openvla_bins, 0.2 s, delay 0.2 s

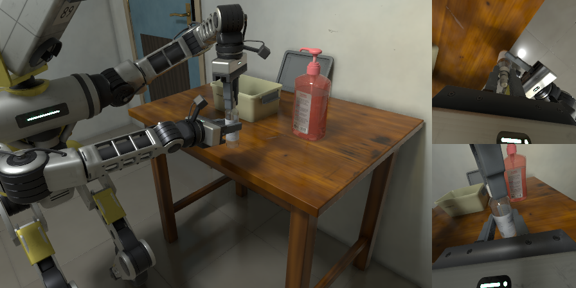R 43 -54 864, 74 -19 64, 67 32 -68, 35. L 41 -110 835, 5 88 48, -45 45 -77, 22. Camera 482, -5 -88 -48

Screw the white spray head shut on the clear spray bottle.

128 128 128 128 128 128 0 128 128 128 129 150 140 0
